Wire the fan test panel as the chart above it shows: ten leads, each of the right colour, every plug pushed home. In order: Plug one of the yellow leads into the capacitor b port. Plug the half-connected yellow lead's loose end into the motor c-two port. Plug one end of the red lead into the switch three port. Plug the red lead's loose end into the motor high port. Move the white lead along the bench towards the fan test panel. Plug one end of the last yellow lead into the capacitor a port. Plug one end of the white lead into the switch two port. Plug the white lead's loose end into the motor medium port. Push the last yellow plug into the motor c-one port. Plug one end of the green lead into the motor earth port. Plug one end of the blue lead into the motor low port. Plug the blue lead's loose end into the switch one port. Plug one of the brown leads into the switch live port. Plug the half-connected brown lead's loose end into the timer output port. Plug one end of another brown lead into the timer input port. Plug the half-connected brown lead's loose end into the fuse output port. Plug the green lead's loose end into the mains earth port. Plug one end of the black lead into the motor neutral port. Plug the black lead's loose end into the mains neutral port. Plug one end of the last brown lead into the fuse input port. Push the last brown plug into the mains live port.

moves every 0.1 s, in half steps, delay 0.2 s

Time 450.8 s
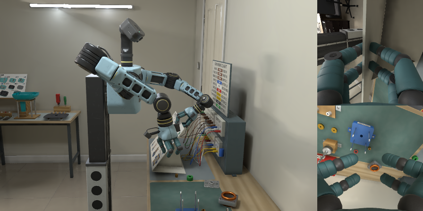C512 R520601515518598507465500594031t519476609i519524609m481524609r481476609e445507510 L536611665425566502566574510000t519504629i519492629m481490630r481503629e525551715

L542498503500500487500
L545496504500500483500
L545496504501500479500
L545496504503500475500
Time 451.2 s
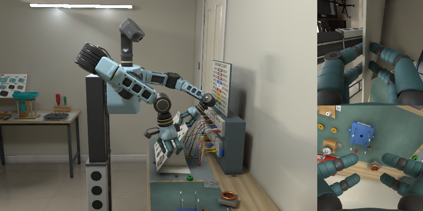C512 R520601515518598507465500594031t519476609i519524609m481524609r481476609e445507510 L543611665429570502570571510000t519504629i519492629m481491630r481503629e526550712

L544496503502500473500
L542496503502500471500
L541496505500500470500
L541496505500500470500
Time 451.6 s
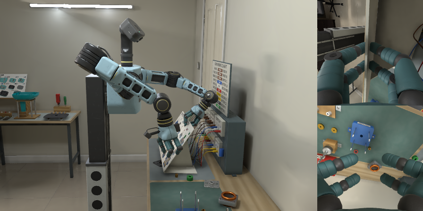C512 R520601514518598507465500594031t519476609i519524609m481524609r481476609e445507510 L550611666439579502579560511000t519504629i519492629m481491630r481503629e527548712

L542498503500500470500
L542498503502500471500
L542496503502500471500
L544496503502500471500
